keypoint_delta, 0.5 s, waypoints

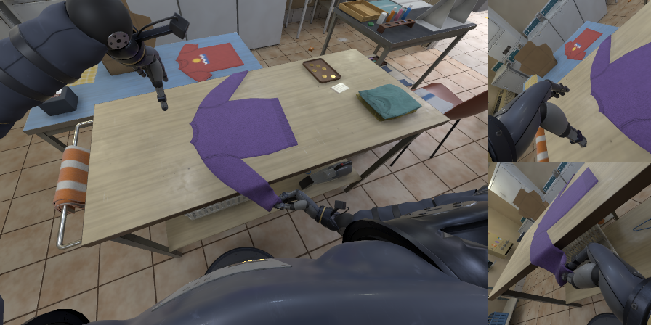R 120 629 220, -97 22 -9, -4 21 98, 0, tips 16 38 125, 21 51 126, 9 52 127, -12 47 122, -28 49 109. L -212 305 412, 0 100 0, 26 0 -97, 96, tips 15 12 123, 21 -106 124, 4 -106 125, -13 -107 122, -28 -104 102. Base. Head -15 58. Camera 1448, 0 85 53, 100 0 0

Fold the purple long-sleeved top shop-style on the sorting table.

R508405519503504484505516480t504540478i498477488m496486492r500500500l500500500 L500500500
